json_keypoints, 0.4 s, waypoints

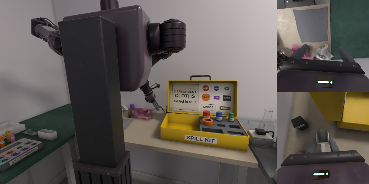R 521 -96 90, 7 -46 -88, -99 -13 -1, 41. L 419 312 311, 0 0 -100, 26 97 0, 110. Base. Camera -508 -256 450, 94 27 -22, 27 -96 -5
{"right": {"points": [512.5, -40.3, 195.6, 551.5, -91.9, 90.0, 490.7, -99.7, 89.2]}, "left": {"points": [419.2, 312.6, 431.1, 435.8, 375.3, 311.0, 402.5, 249.7, 311.1]}, "base": [0.0, 0.0, 0.000]}

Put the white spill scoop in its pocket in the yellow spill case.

{"right": {"points": [423.4, -33.7, 230.1, 458.2, -86.2, 124.3, 404.0, -93.0, 124.0]}, "left": {"points": [419.0, 312.4, 431.1, 435.8, 375.3, 311.1, 402.4, 249.6, 311.1]}, "base": [-0.1, -0.1, 0.000]}
